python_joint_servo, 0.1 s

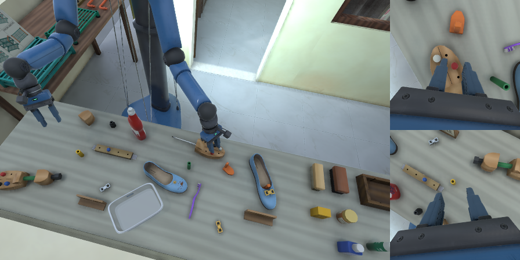R joints -15 29 78 17 -83 145, 655 8 234, 31 39 -87, 78 -62 0, 45. L joints 53 18 74 -5 -72 -165, 397 662 99, 15 33 -93, 92 -39 0, 31. Torso joints 842. Base. Camera 836 719 980, -48 -18 -86, -42 91 5
right.servo_j([-0.264, 0.511, 1.370, 0.299, -1.453, 2.532])
right.gripper.move(0.045)
left.servo_j([0.917, 0.318, 1.293, -0.093, -1.249, -2.875])
left.gripper.move(0.031)
torso.move(0.842)
base.move(0.000, 0.000, 0.000)

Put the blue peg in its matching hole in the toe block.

right.servo_j([-0.265, 0.511, 1.368, 0.299, -1.451, 2.533])
left.servo_j([0.813, 0.275, 1.349, -0.120, -1.205, -2.852])
